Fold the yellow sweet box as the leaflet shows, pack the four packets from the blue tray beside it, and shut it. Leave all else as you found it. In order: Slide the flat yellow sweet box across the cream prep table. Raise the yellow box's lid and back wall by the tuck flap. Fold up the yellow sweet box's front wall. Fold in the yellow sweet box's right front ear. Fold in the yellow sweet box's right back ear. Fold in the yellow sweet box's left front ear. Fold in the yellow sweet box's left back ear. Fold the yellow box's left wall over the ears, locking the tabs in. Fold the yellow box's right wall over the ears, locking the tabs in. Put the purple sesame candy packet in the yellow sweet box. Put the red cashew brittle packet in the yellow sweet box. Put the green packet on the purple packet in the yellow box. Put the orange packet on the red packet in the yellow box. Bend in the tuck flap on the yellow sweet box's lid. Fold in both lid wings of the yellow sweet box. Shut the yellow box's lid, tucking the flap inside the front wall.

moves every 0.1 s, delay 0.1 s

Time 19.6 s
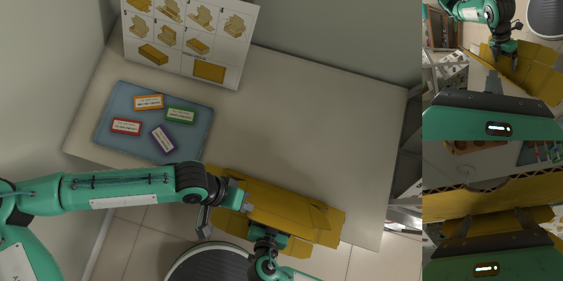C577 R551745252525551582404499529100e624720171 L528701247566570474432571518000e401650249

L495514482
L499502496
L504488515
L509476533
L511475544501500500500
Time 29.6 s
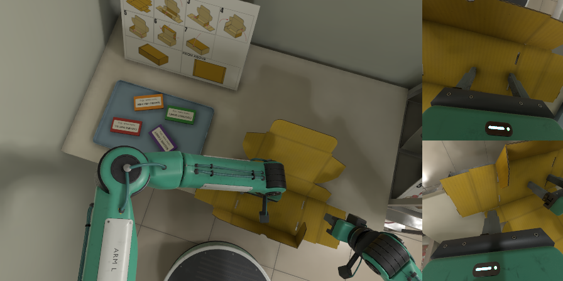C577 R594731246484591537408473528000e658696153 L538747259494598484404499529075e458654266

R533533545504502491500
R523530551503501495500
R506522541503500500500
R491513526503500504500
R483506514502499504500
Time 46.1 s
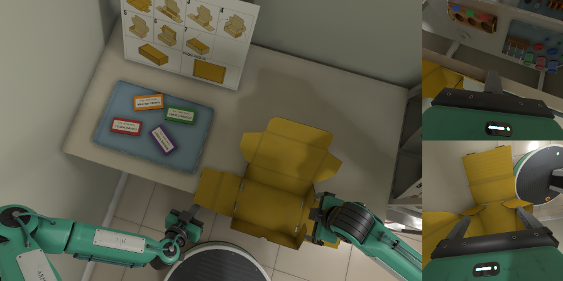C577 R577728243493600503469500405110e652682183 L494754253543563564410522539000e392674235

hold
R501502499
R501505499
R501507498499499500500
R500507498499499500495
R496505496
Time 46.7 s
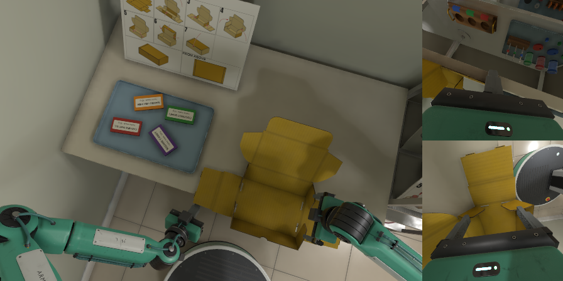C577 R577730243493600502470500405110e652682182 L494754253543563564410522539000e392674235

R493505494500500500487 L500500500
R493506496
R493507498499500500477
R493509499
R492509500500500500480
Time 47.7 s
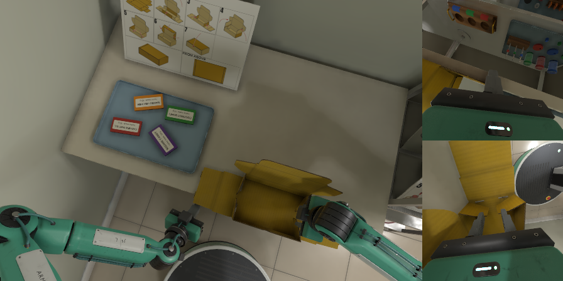C577 R569734244494600502470500405035e647686186 L494755253543563564410522539000e392674235

R497507499
hold
hold
hold
L501495499
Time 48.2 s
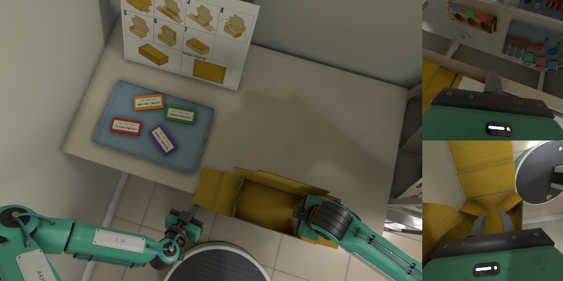C577 R568735244493600502470500405035e646687187 L494755253543563564410522539000e392674235

L502488498500499500500
L504475498499499500500
L508463497498500501500e499483506
L515461495497501501500e505483512
L521463493496501500500e510487515
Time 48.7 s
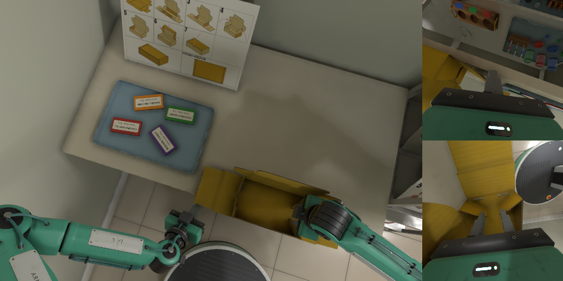C577 R568735244493600502470500405036e646687187 L496742252542565563410522538000e391668237

L525464492497502498500
L526464493498502496500
L525465498498503494500
L526467504498503493500e509486512
L527477515e517488517
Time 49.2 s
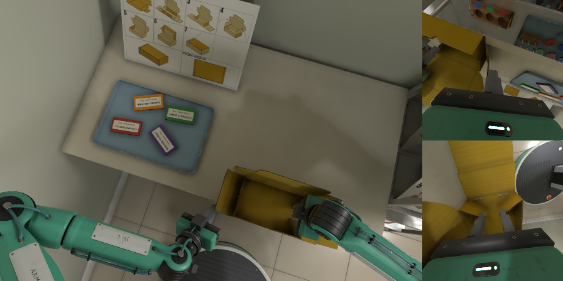C577 R568735244493600502470500405035e646687187 L509724250549566558413530540000e397663244

L528487525500500500500e526492520
L528494530502498506500e537491526
L528496530504495512500
L528500524505492517500
L527505516505491519524
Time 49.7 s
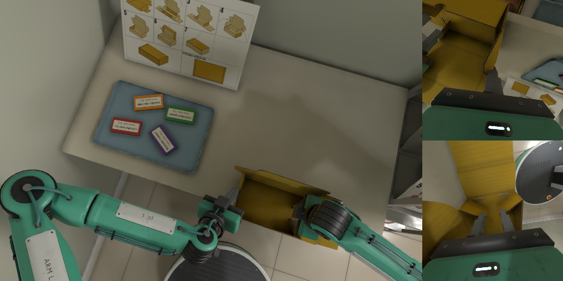C577 R568735244493600502470500405035e646687187 L522719263542567560410523538000e413659255

L521514506504494514500
L513522499502497508535e535511507
L504529496501498504500e519514502
L501530497501499501506e509518498
L500530498e504518497
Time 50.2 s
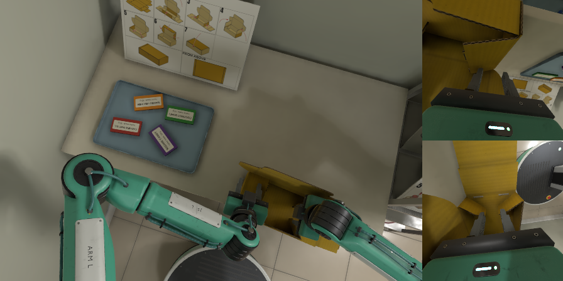C577 R568735244493600502470500405035e646687187 L532729267521570568404500529050e438665263

L501527498499500500495e504515497
L499525500499500501500e502513497
L496521501500500501489e499510497
L494514501
L492507500500500500484
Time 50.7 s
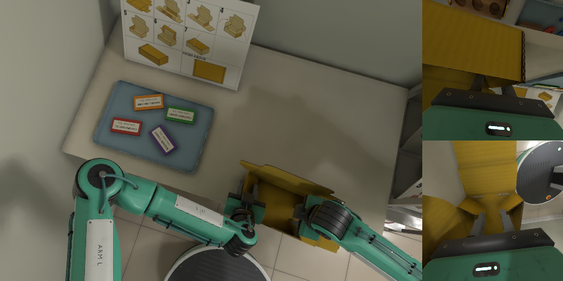C577 R568735244493600502470500405036e646687187 L532741267521570568404500529034e439671261

L492502501
L491501503500499501490
L493500504500499502490
L494500503500498503491
L496500503500498503492
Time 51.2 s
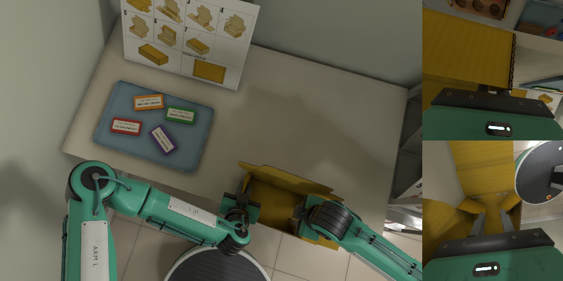C577 R568735244493600502470500405035e646687187 L530742267524570567405502531013e435671260

hold
hold
R500505500 L499500505500498501500
R501505502500501500500 L500500509500499501497
R502505503500502500500 L501500511500500501500
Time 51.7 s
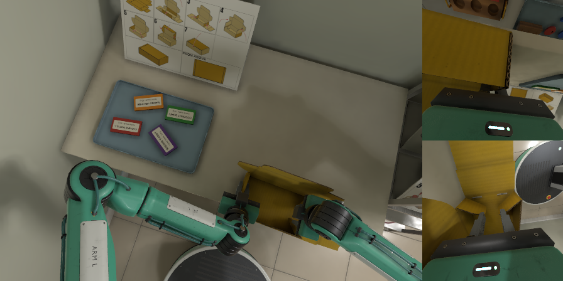C577 R568735244493600502470500405035e646687187 L529742268524570567405501532010e435670260

R502506503500502499500 L501500510
R502506502 L500502507
L499504504e506501501
R502505499500500500500 L499509503e507502501
R502502499500500500497 L499514503
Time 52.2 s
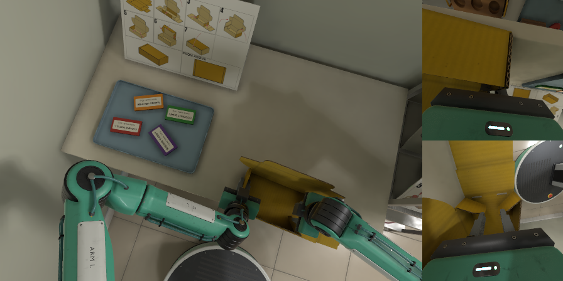C577 R568735246493600502467500405035e645687187 L530742270525570566406501534010e435669261

R501494499 L499518503500497501505
R501485499501502500495 L498520503
R503480498503509501500 L498520503
R507482495505519503493 L499520504
R517488488509529505500 L499519504503498500506
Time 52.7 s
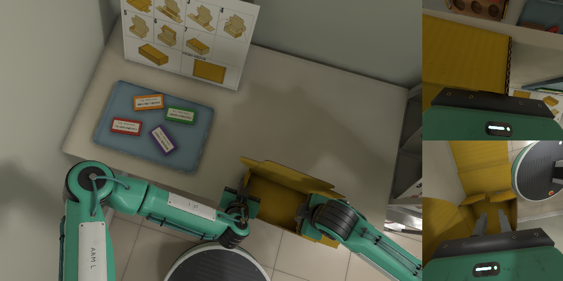C577 R569729245493600504462501408027e647685187 L530744270525572565406501534011e435670261

R528495479511536506493 L499517504504498500500
R532498473512539506500 L499513504
R530500471513540507496 L499509504505498499492
R524506469516537510500 L499505504
R520512467520534512500 L499502504
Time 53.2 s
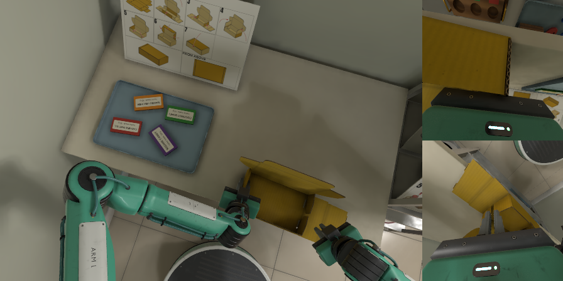C577 R584727232494594534409509460008e662689154 L530744270524573564406501534010e435670261

R515518466522531512500 L500501504505498499504
R512524467522529512492 L500502503504499499500
R510528475521526511500
R510531485518523510500e490513456
R509535492514517509500e489513469
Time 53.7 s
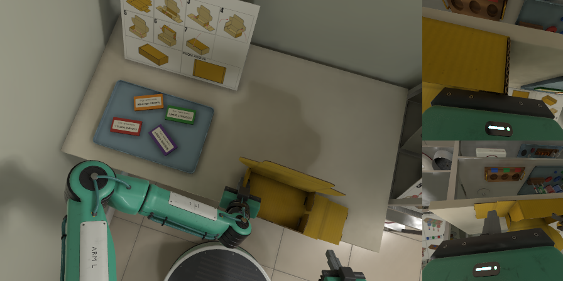C577 R592739216503573569402491515000e662693119 L530744271523572565405500533010e435670261

R507536496510511507500e489512478 Le503502500
R507528502506507504500e491510490
R507517510503503502500
R506508514
R505503513
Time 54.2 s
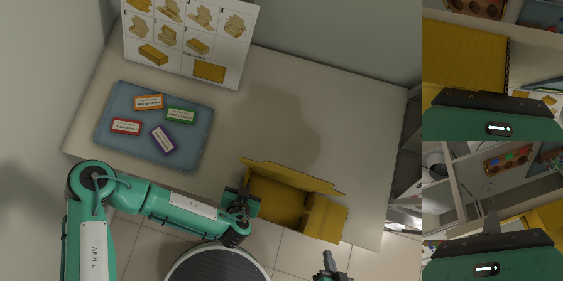C577 R596753217508563577406478528000e659698114 L530744271522573565405500533010e436669261

R503501508
R501499503
hold
hold
hold
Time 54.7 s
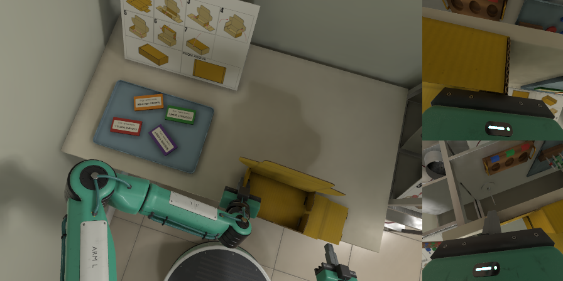C577 R597754220508563577406478528000e659698115 L530744271522573565405500533010e436669261

hold
R499500500
R498500500
hold
R499500500
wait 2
L499503501503501499500
R500499500 L498503499503502499500
R501496502 L498503498504502499500
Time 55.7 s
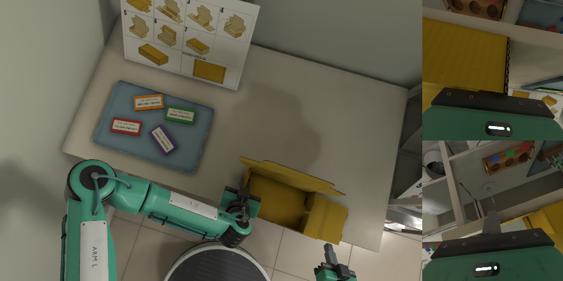C577 R597754220508563577406478528000e658699115 L530744271523573565406500533010e436669261

R502490505500498499500 L497503497503503499500
R499477504499498500500 L497504497
R494464503498499501500
R486461505497499501500
R479463507497499502500e500504525
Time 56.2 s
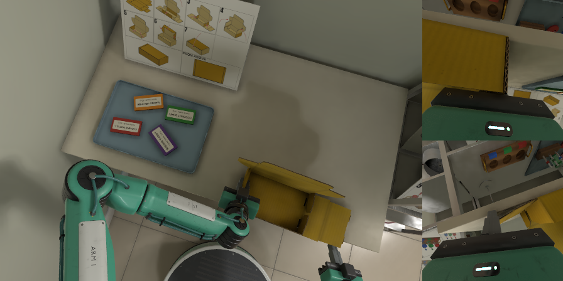C577 R596743222506565576406479526000e661695120 L530744270525572565406501535009e434669261

R476464509498499504500
R475464510500498505500
R477464513502497506500
R481466518503497506500
R488476527502498504500
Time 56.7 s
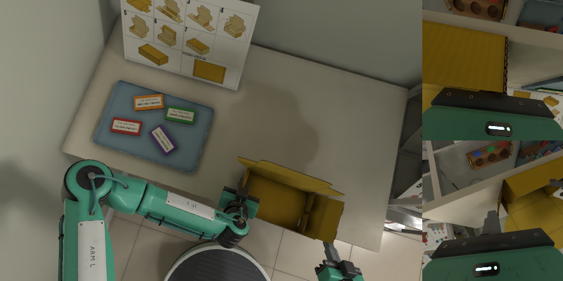C577 R585723228498566575407471523000e659699133 L530744270525572564406501535009e434669261

R493487536500500500500e491508537
R496493541498502495500e484511548
R497496542496505490500e478513555
R494500537494507485500
R490504530493508482523
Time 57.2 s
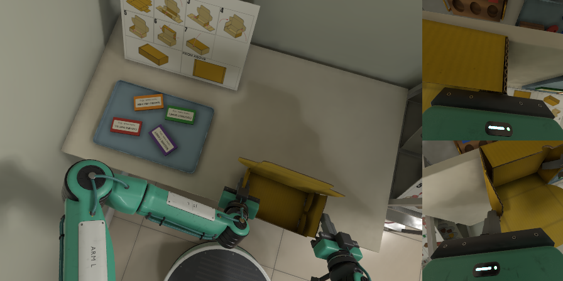C577 R582718247504568573406477526000e652704153 L530744270525573564406500535009e434669261

R488513518494507485500
R489522507496504491540
R494529501499502496522
R497531500500501499509e496508493
R499530499e499505492
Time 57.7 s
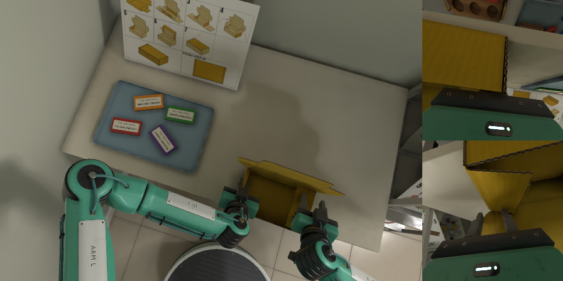C577 R577729256526570566407500536050e639710169 L530744270524573564406500535009e435669261

R498527500500500500496
R499523499
R502519498500500500489
R505514497
R507508496499500500484
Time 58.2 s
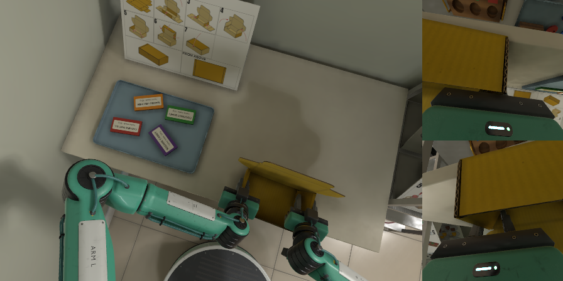C577 R577740256526570566407500536035e638713166 L530744270524573564406500535009e435669261

R507502496
R508500497499500499490
R507499498499501498490
R505499499499501498491
hold
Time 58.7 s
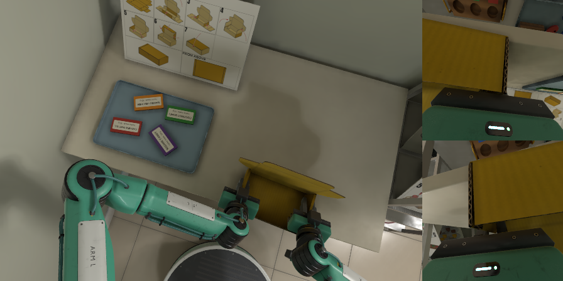C577 R579741255525571566407499536011e640712163 L530744270525573564407500536009e434669261

R502499499500501499497 L499503500
hold
hold
hold
R496500504499500499500 L494503503
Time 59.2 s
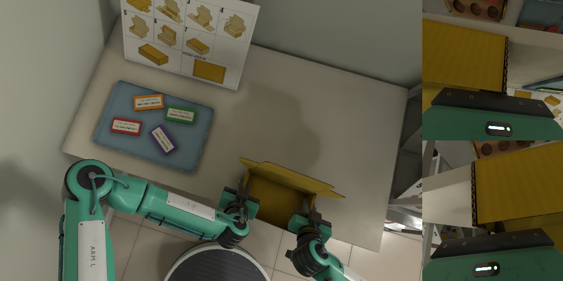C577 R580741255525570566407500536009e640712163 L530744270525573564407500536009e434669261

R490500508499499499500 L487503506503499499500
R482500514500498500500e487502519 L478503512504498499500e481498495
R475499519500498500500e482503524 L471503516504498498500e475495494
R472500521500498500500e477504525 L468503517503498498500e472495492
R473500520500498500500e477503522 L469503516503498499500e473497491
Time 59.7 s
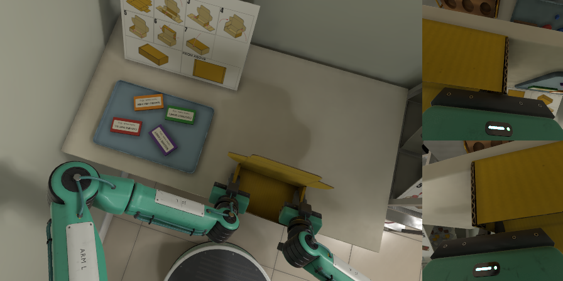C577 R569741263522571567405500532009e633714172 L519744276522573565405500532009e425665259

R480500515e482502517 L476503513504498499500e479499492
R487500510500499499500 L484503509
R494502504 L491503505
R499505501
R501509500
